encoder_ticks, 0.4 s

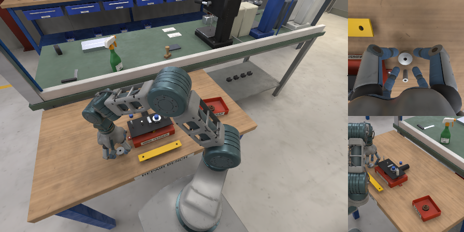R joints 56 -104 33 92 0 56 8, 439 182 38, 0 0 -100, 77 64 0, 58, tips 0 -38 157, 38 0 158, 0 38 158, -38 0 157. Torso joints 559. Base. Camera 7 126 687, 56 -31 -76, -48 -88 0
2682,867,2421,3091,2046,2680,2141,58,0,-38,157,38,0,158,0,38,158,-38,0,157,559,0,0,2048

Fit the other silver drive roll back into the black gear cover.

2682,867,2439,3101,2047,2653,2141,58,0,-38,157,38,0,158,0,38,157,-38,0,157,559,0,0,2048
